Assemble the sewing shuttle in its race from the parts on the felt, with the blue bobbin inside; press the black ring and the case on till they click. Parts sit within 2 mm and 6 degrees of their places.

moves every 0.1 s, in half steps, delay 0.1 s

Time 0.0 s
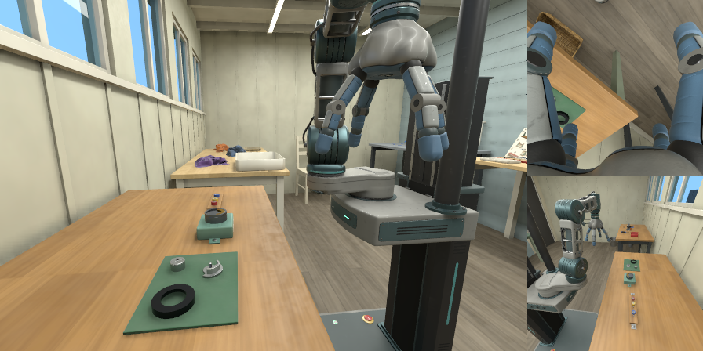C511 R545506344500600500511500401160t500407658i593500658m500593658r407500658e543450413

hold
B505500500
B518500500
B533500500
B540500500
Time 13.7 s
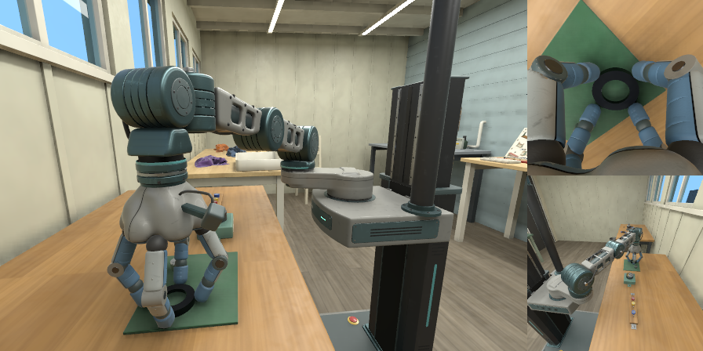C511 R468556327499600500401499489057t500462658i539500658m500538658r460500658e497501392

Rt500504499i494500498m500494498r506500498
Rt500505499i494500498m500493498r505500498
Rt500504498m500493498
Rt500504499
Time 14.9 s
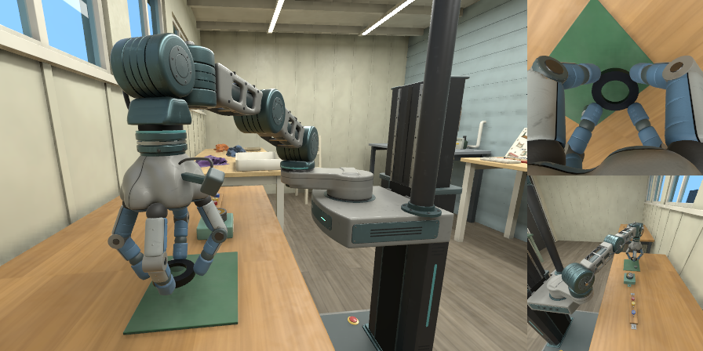C511 R468543332500600500401500489054t500464657i537500657m500537657r463500657e499488397

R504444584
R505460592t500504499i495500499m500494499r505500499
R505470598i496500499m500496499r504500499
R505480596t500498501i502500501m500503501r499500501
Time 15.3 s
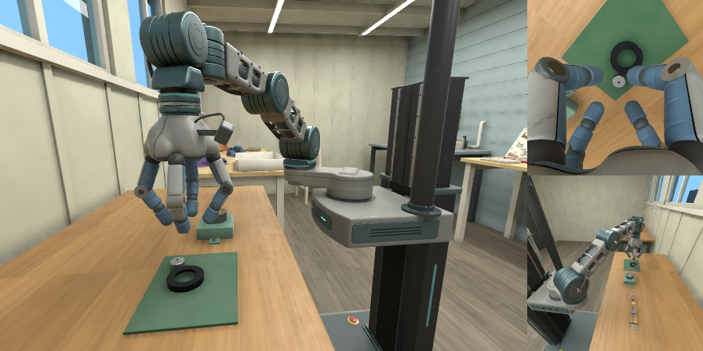C511 R469533351499600499401499489043t500468656i531500656m500530656r468500656e502479414

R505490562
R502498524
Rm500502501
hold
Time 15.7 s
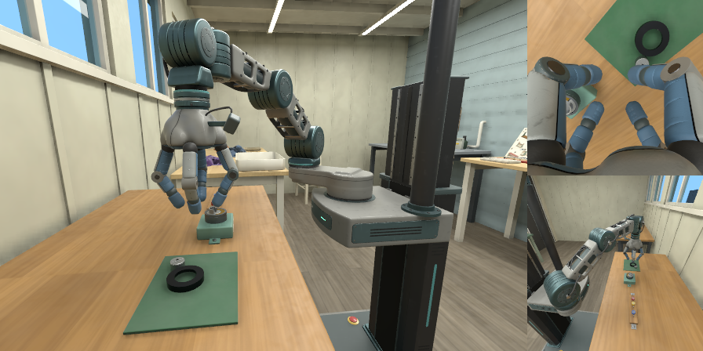C511 R469532359500600500401500489049t500466657i534500657m500534657r466500657e505476421

hold
R498508472500508500500t500491500i509500500m500509500r491500500
R498520440500516500500t500489500i511500500m500511500r489500500
R496546416500518500500
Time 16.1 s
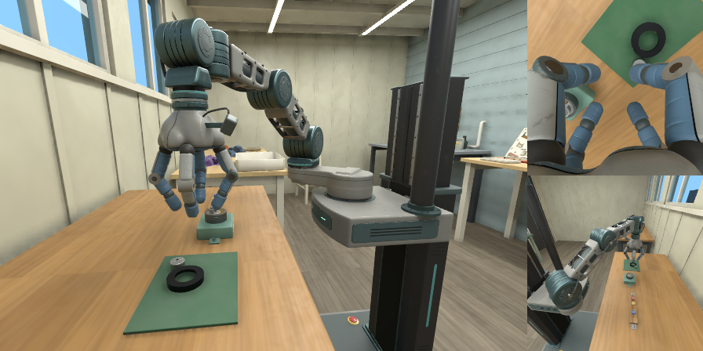C511 R469534353500600500400500494062t500459657i540500657m500540657r459500657e503478416

R494566414500518500500
R495572438
R497562466
R499536490
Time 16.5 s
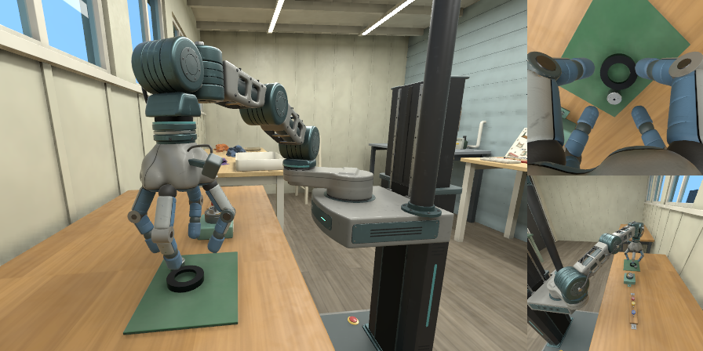C511 R468547340500600500400500502071t500455657i545500657m500545657r455500657e500490404

hold
R500502500
hold
R498504500
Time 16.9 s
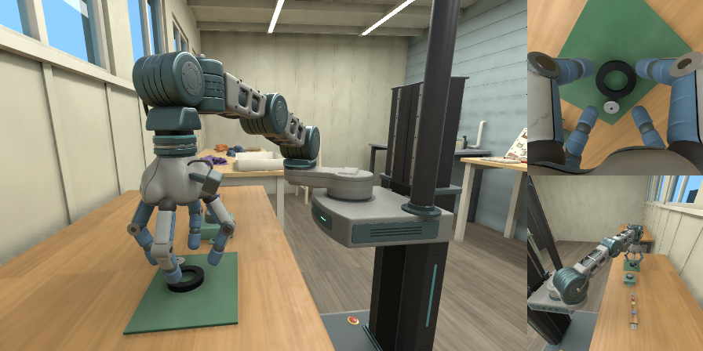C511 R468549340500600500400500502071t500455657i545500657m500545657r455500657e500493404

R500516500
R500530498
R500534498
R500528500t500506500i494500500m500494500r505500500
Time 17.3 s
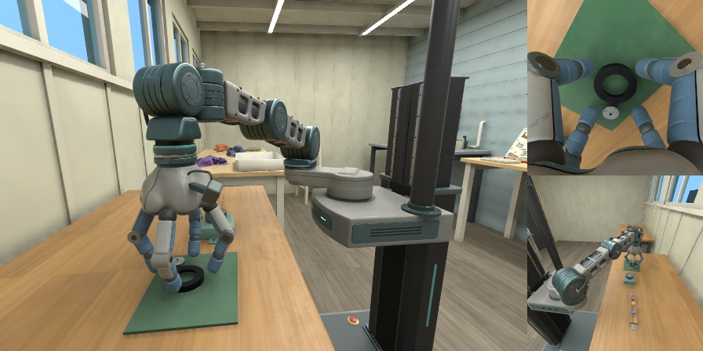C511 R468554339500600500400500502071t500455657i545500657m500545657r455500657e500498403

R500518502t500501500i498500500m500498500r501500500
R500508500500502500500t500504499i493500499m500493499r506500499
R500504498t500505500i495500500m500495500r504500500
Rt500504500
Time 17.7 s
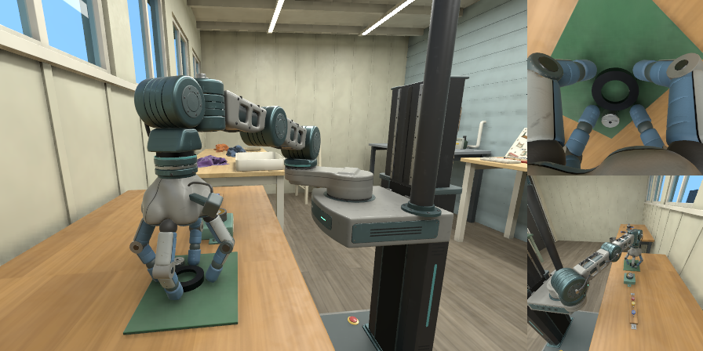C511 R468556339500600500400500503061t500460657i539500657m500540657r459500657e500500403

Rt500504501i496500501m500496501r503500501
Rt500504500m500496500r504500500
Rt500504500r504500500
Rt500502499i496500499m500496499r503500499
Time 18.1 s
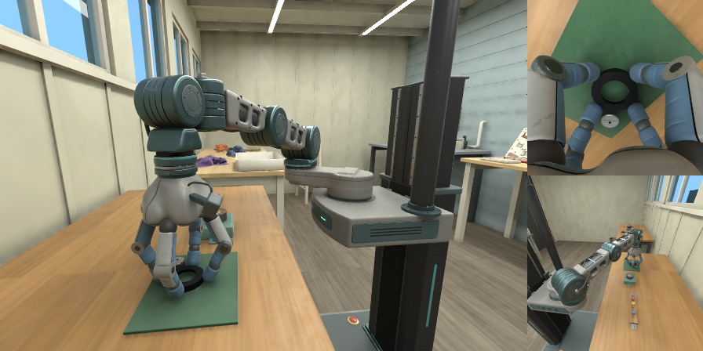C511 R468556339500600500400500503054t500463657i536500658m500537658r462500657e500500403

R500502502t500503499i493500498m500494498r505500498
R500496502
R500484502i494500498
R500466502
R500452506
R502436524
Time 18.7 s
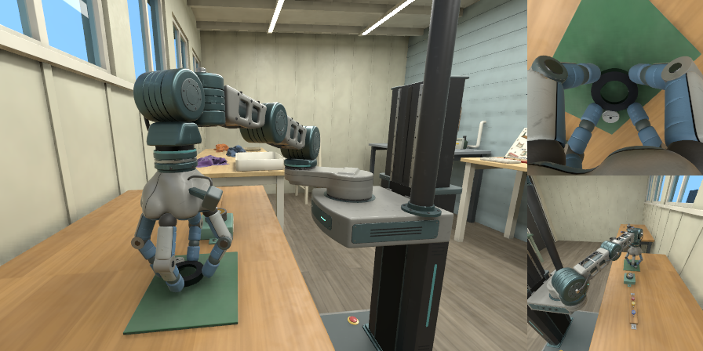C511 R468552340500600500400500503054t500464657i535500657m500536657r463500657e500494404

R503424544
R505428564
R504442578e511434571
R505458590e510448579
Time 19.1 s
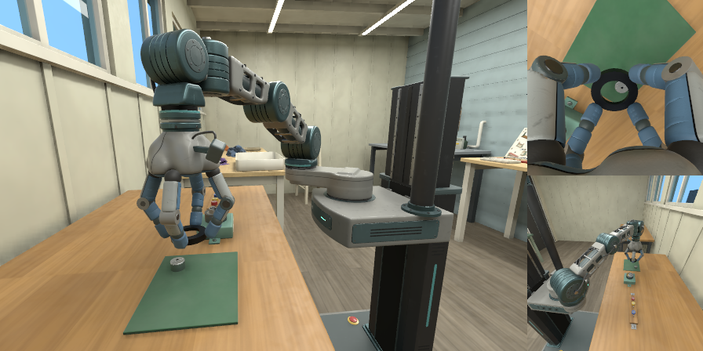C511 R469538350500600500400500503054t500464657i535500657m500536657r463500657e503481415

R505468596e520458581
R507480598
R507484598
R505492596
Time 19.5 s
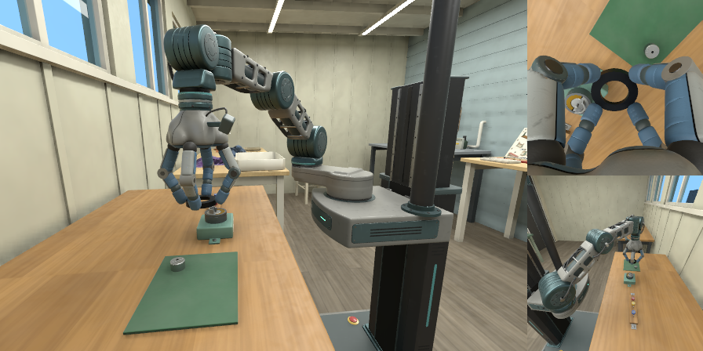C511 R470531370499600500400499503054t500464657i535500657m500536657r463500657e509475432

R505496590
R505498572
R504500552
R502502526
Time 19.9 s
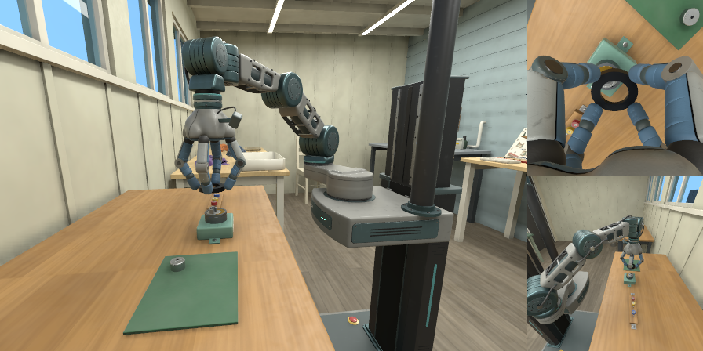C511 R471530387499600499400499503054t500464657i535500657m500536657r463500657e515474443

hold
hold
hold
R496520500502500496500
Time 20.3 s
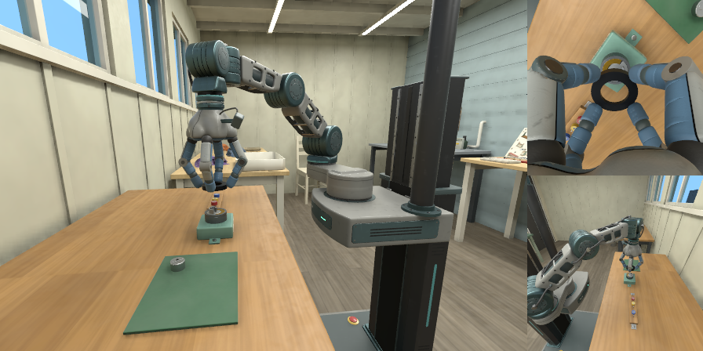C511 R471530389500600500400500503054t500464657i535500657m500536657r463500657e515474443

R492542499501500492500
R492554499501500488500
R492552499501500488500
R496540498501500490500
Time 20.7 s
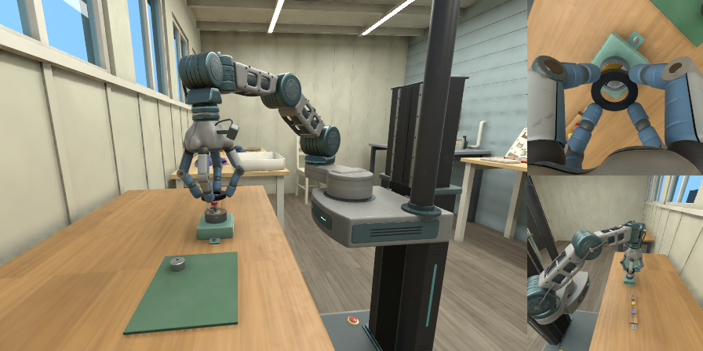C511 R470539389506600501400506503054t500464657i535500657m500536657r463500657e510474442

R498528500
R502516500500500498500
R504508502
R504504500
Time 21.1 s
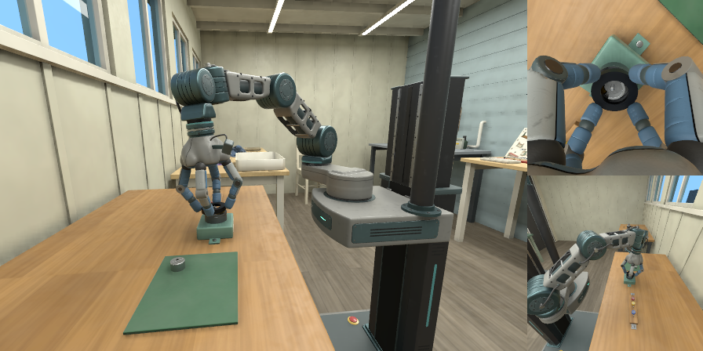C511 R470544389510599501401510503054t500464657i535500657m500536657r463500657e509475441

R506502502498500506500
R504502502499500514500
R506504502497500518500e556588496
R506504500499500512500
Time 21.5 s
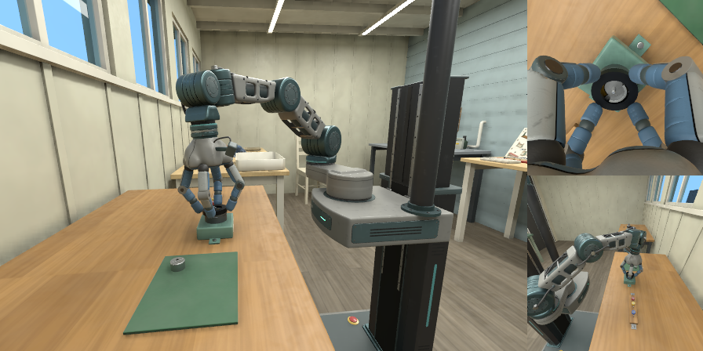C511 R471545389504600501400504503054t500464657i535500657m500536657r463500657e517484441

hold
hold
hold
hold
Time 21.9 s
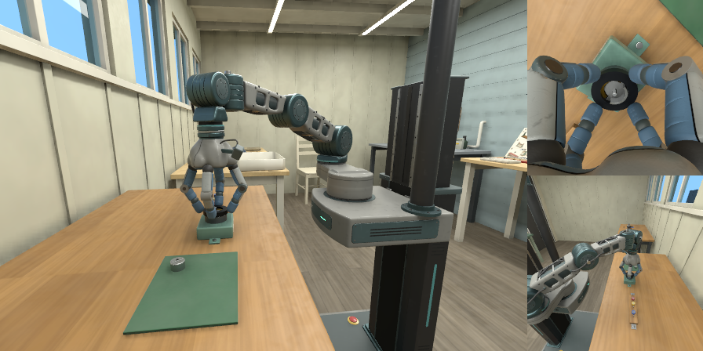C511 R471545389500600500400500503053t500464657i535500657m500536657r463500657e518489441

Rt500513495i480500492m499480493r519500494
Rt500526488i461500479m499461480r539500481
Rt500538477i446500460m500446460r554500462
R500510502t500533481i452500464m500451463r549500464
R500512502t500532481i452500463r548500464
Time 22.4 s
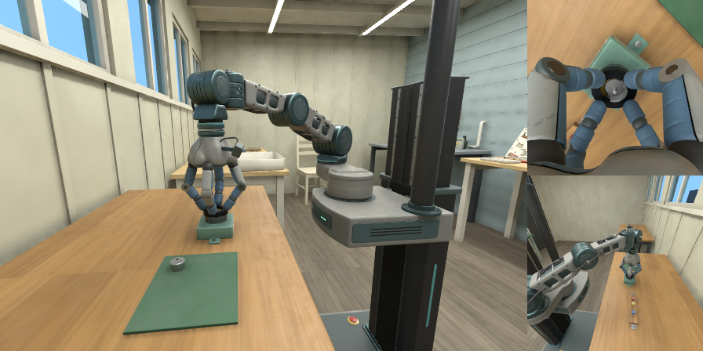C511 R471544389500600500400500503037t500471654i527500654m500528655r471500655e518488441

R500516500t500533480i452500462m500452462r549500462
R500520500i451500461
R500524502
R500528502
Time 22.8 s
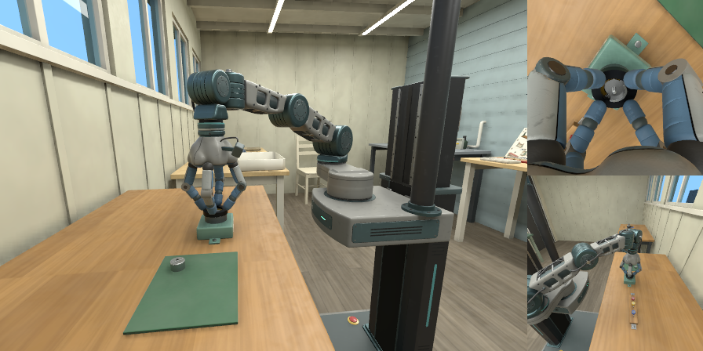C511 R471544388499600500400499503037t500471654i527500655m500528655r471500655e519489441

hold
hold
R500534500
R500536500
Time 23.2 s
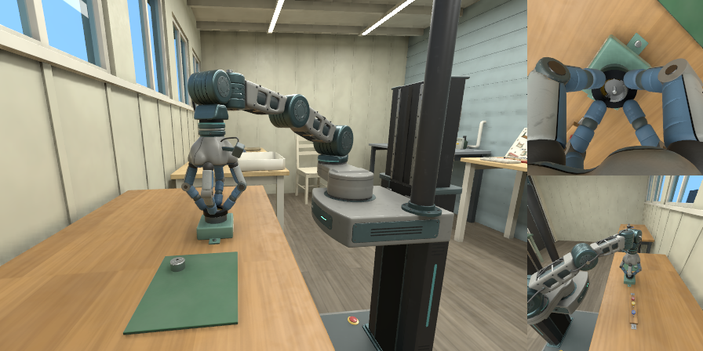C511 R471544388499600499400499503037t500471654i527500655m500528655r471500655e519489441

R500536502
R500536502
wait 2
R500522502t500530483i455500467m500455467r545500468
R500510502t500515494i474500486m500473486r527500486
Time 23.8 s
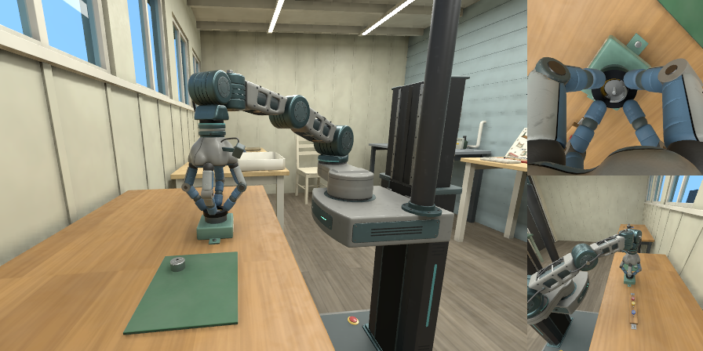C511 R471544388499600500400499503037t500471654i527500655m500528655r471500655e518489441

R500502502t500497502i501500500m500501500r501500500
R500494502t500490503i512500503m500511503r490500503
R500480502t500488503i514500503m500513503r488500503
R500468502t500500503i507500503m500501503r499500503
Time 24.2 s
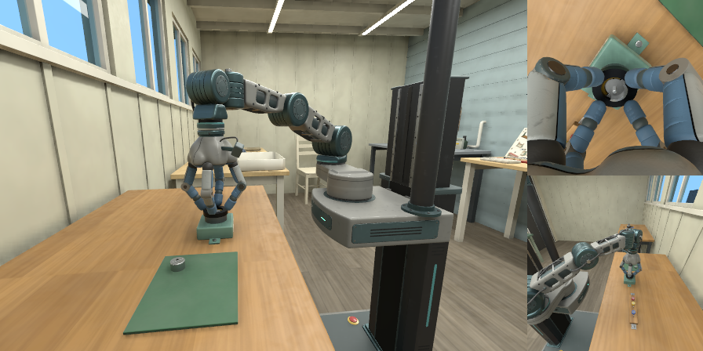C511 R471543389500600500400500503052t500464657i535500657m500535657r465500657e518486441

R497466516500506500500t500510501i502500501m500490501r510500501
R493470539500516500500t500512500i501500500
R487476571500526500500t500503499i497500499m500498499r503500499
R483484596500530500500t500509496i482500495m500488495r512500495
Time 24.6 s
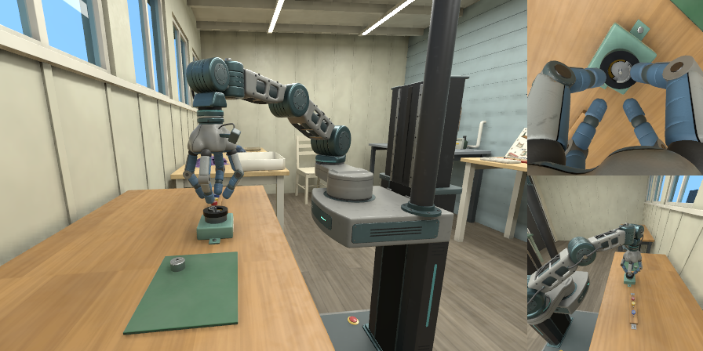C511 R469536397500600500401500513035t500473658i537500657m500527658r473500658e520480446

R480494608500532500500t500505500i495500500m500496500r505500500
R478502610500534500500t500503501i490500501m500497501r503500501
R478508610500534500500t500499501i500500501m500500501r500500501
R480512610500534500500t500509496i485500495m500485494r514500494
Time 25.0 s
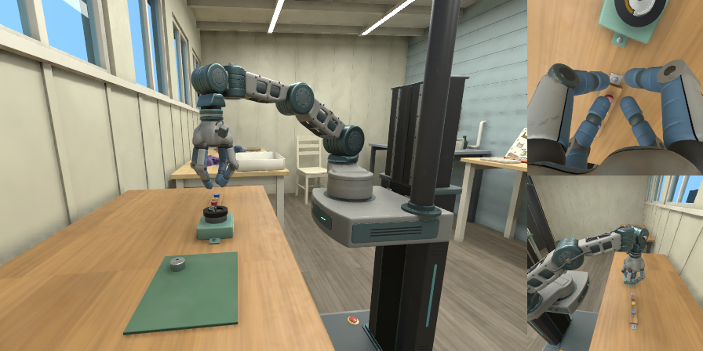C511 R465536420500600500407500537027t500477657i526500657m500523657r477500657e526480456

R480516610500534500500t500501500i499500500m500498500r501500500
R480522608502532500500t500507497i489500496m500490495r510500495
R479532600502526500500t500495502i502500503m500508503r493500503
R482540588500520500500
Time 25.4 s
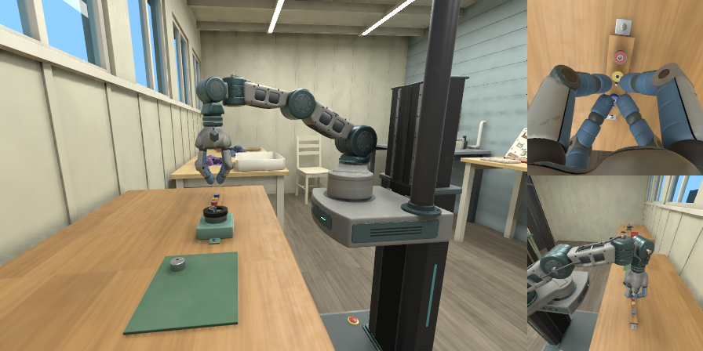C511 R461541442500600500418500557013t500482655i518500654m500515654r485500654e528485465

R489542563500512500500
R493540539i502500501
R497524514m500501501
hold
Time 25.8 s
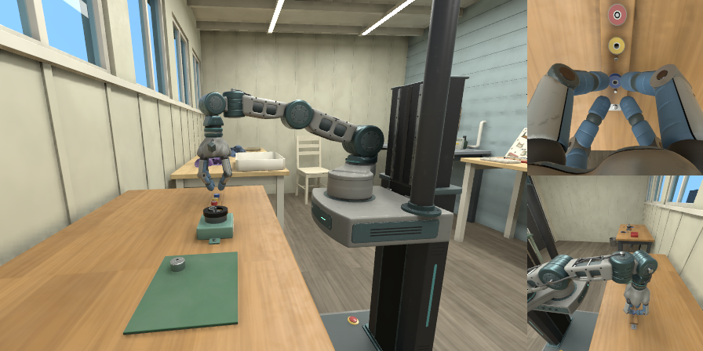C511 R459549451500600500421500561026t500477657i522500657m500523657r478500657e528492468

hold
hold
R500510496500472500500
R502518494500450500500
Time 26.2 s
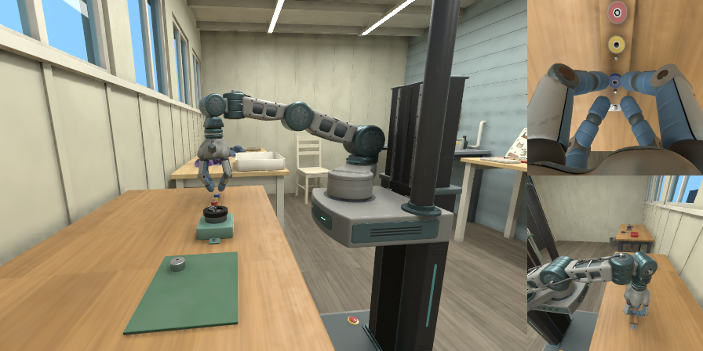C511 R459549451500600500417500555026t500477657i522500657m500523658r478500657e527493468

R500524496500462500500
R500524498500486500500t500504500i495500500m500495500r504500500
R500520498
R500512500500500500500t500504500m500494500r504500500
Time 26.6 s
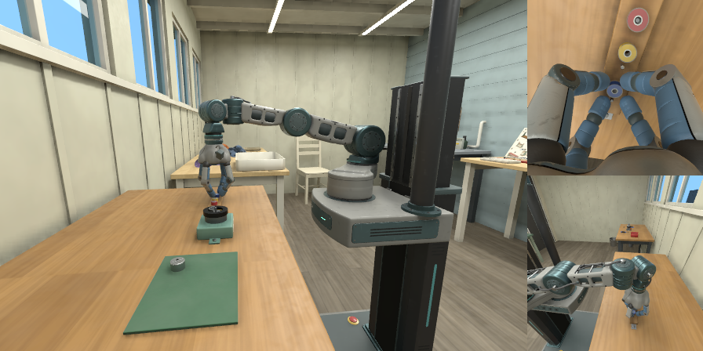C511 R459554450500600500408500540020t500480657i519500657m500519658r480500657e527498468

R500504500t500504500i496500500r504500500
Rt500501499i496500498m500496498r503500498
Rt500504498i492500496m500491495r508500496
Rt500505497i490500495m500489494r510500495
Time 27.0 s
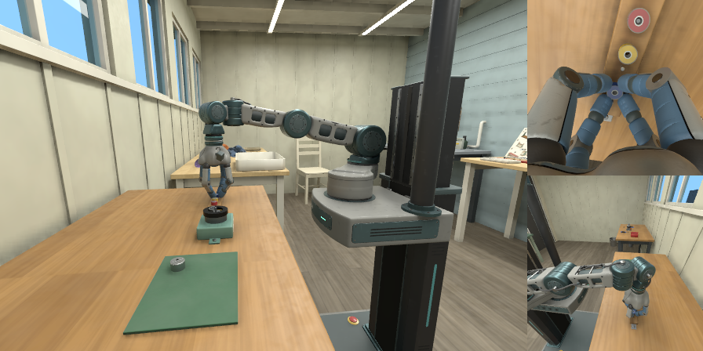C511 R459554450500600500408500540016t500482657i517500657m500517657r482500657e527498468

Rm500491495
Rr509500496
R500500500
R500492500
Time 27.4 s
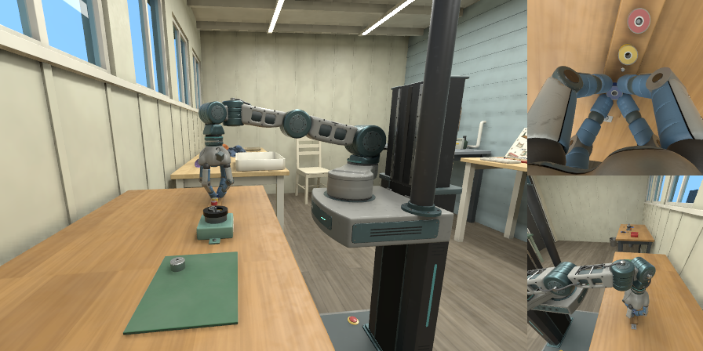C511 R459554450500600500408500540015t500482657i517500657m500517657r482500657e527498468

R500482500
R502464496
R503450486
R507436457
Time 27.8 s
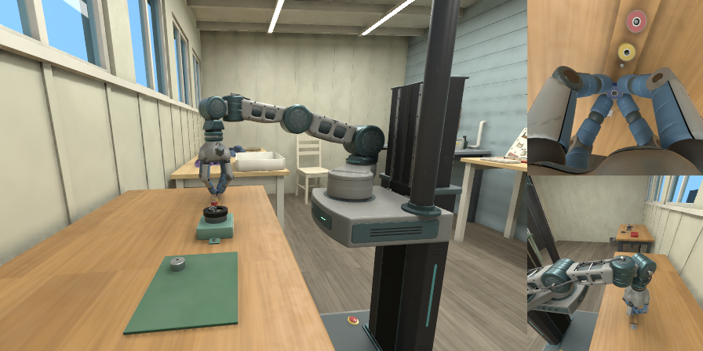C511 R460548449500600500408500540015t500482657i517500657m500517657r482500657e527491468

R513432429
R517440404
R520456396
R520472390
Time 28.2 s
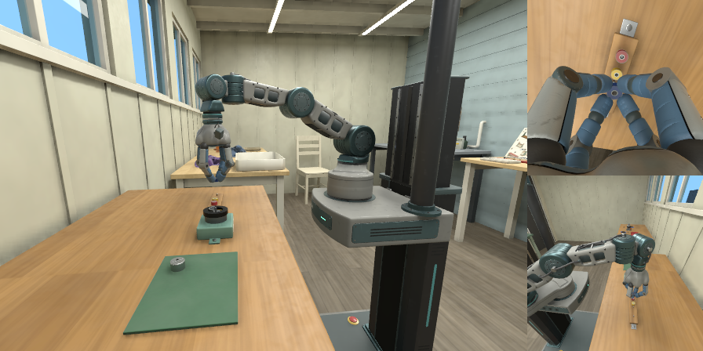C511 R463535431500600500408500540015t500482657i517500657m500517657r482500657e527479461

R522480388
R522486386
R522490388
R520494392e471490456
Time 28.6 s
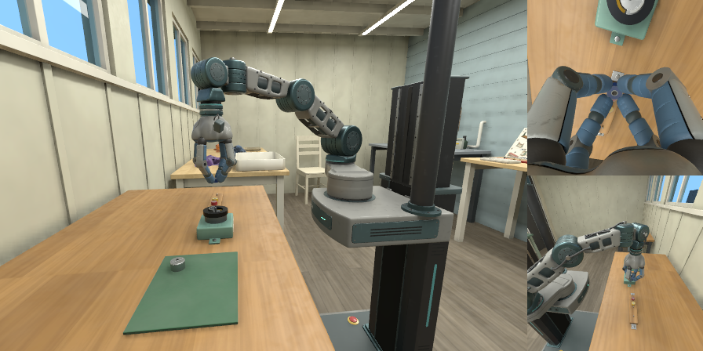C511 R467532408500600500408500540015t500482657i517500657m500517657r482500657e524476451

R518496398
R514500419
R512500441
R506500469
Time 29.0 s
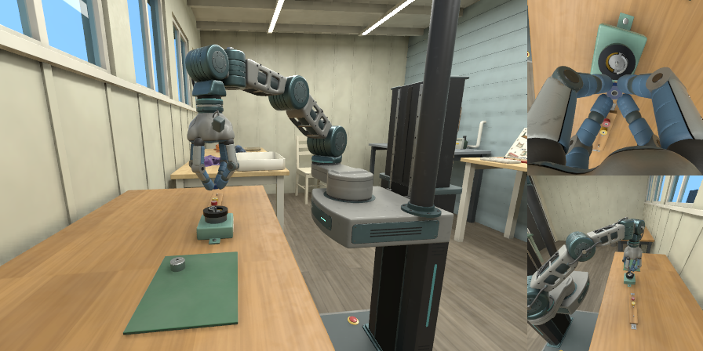C511 R471532390500600500408500540015t500482657i517500657m500517657r482500657e518476443

R501500490
hold
hold
hold
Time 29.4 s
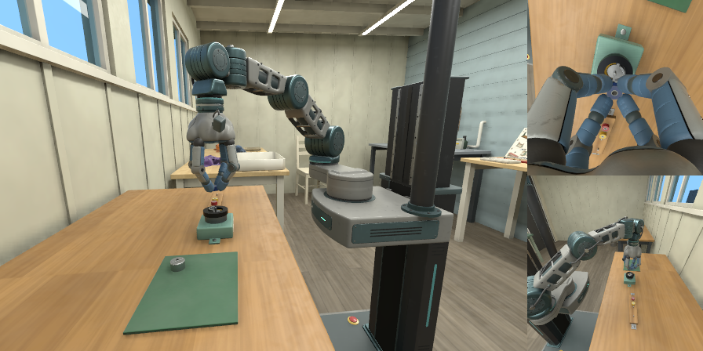C511 R471532389500600500408500540015t500482657i517500657m500517657r482500657e518476442

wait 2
R500518500i491499495m500492496
R502534500
R502540500
R502536498
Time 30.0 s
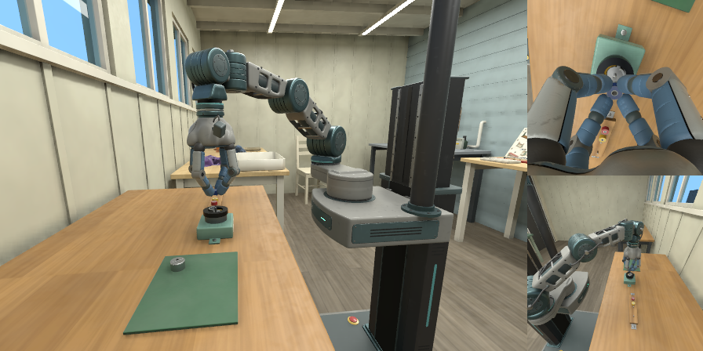C511 R471536389500600500408500540015t500482657i517500657m500517657r482500657e519481441

R500528500
R500518500
R500512500
R500512500
